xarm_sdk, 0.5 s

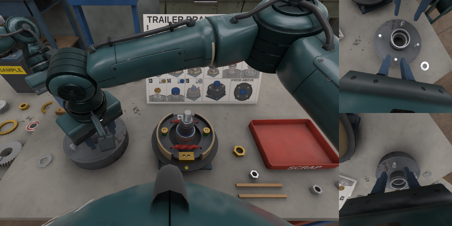R 336 170 104, 14 15 -98, -75 66 -1, 47. L 435 270 106, -34 -38 -86, -74 67 -1, 27. Base. Camera 108 0 452, 66 0 -75, 0 -100 0
right.set_servo_cartesian([336.5, 169.6, 104.0, -179.7, 11.5, -131.5])
right.set_gripper_position(366)
left.set_servo_cartesian([434.9, 269.5, 106.1, -179.6, -30.5, -132.3])
left.set_gripper_position(212)
base.move(0.0, 0.0, 0.0)

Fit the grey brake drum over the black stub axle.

right.set_servo_cartesian([337.9, 168.9, 74.3, -180.0, 11.9, -131.6])
right.set_gripper_position(211)
left.set_servo_cartesian([430.6, 271.2, 74.8, -180.0, -30.1, -132.1])
